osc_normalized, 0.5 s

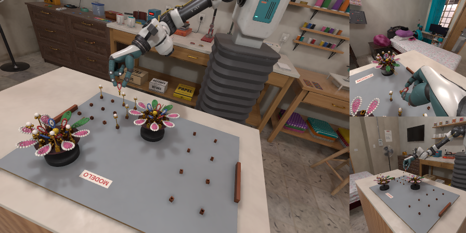R 466 -541 164, 50 8 -86, 28 -96 8, 4, tips 15 34 125, 15 62 126, 7 44 70, -10 41 62, -21 40 57. Base. Camera 1015 -361 475, -80 5 -60, -7 98 16

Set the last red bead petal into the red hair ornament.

[0.188, 0.149, -0.003, 0.009, 0.009, 0.565, 1.00, 0.000, 0.000, 0.000, 0.000, 0.000, 0.000, 0.000, 0.000, 0.000, 0.000, 0.000, 0.000, 0.000, 0.000, 0.000, 0.000, 0.000, 0.000]
